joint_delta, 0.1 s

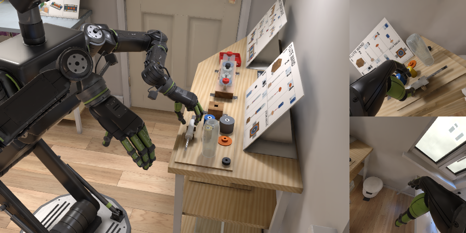R joints 104 53 -70 115 -102 97 -121, 461 -205 1106, 0 0 -100, 100 0 0, 96, tips 15 -12 123, 21 106 124, 4 106 125, -13 107 122, -28 104 102. L joints 51 65 -65 137 22 -86 82, 434 255 873, 20 5 -98, -95 -23 -21, 30, tips 15 -24 124, 24 -70 125, 7 -70 125, -10 -40 66, -21 -39 60. Torso joints 363. Base. Camera 786 -693 1623, -32 74 -59, 91 42 3

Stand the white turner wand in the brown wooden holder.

L498500500499499500501501t500501500i500499500m500500500r500500500l501500500
